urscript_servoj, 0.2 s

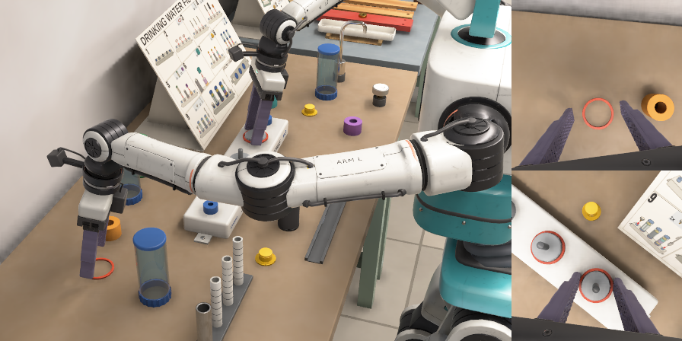R joints 105 35 -116 95 -85 62 28, 530 -149 918, 18 10 -98, 51 -86 0, 57. L joints 81 27 -78 41 -107 78 29, 680 329 895, 20 5 -98, 27 -96 0, 80. Torso joints 374. Base. Camera 51 1238 1807, 27 -78 -56, -95 -32 0
servoj([1.8321, 0.6068, -2.0176, 1.6650, -1.4766, 1.0795, 0.4815]) # right
rq_move(141) # right
servoj([1.4127, 0.4731, -1.3639, 0.7174, -1.8653, 1.3690, 0.5132]) # left
rq_move(96) # left
set_torso([0.374])
set_base([0.000, 0.000, 0.0000])

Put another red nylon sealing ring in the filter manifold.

servoj([1.8251, 0.6062, -2.0209, 1.6650, -1.4834, 1.0716, 0.4845]) # right
rq_move(149) # right
servoj([1.4126, 0.4725, -1.3638, 0.7163, -1.8652, 1.3689, 0.5126]) # left
set_base([0.000, 0.000, -0.0001])
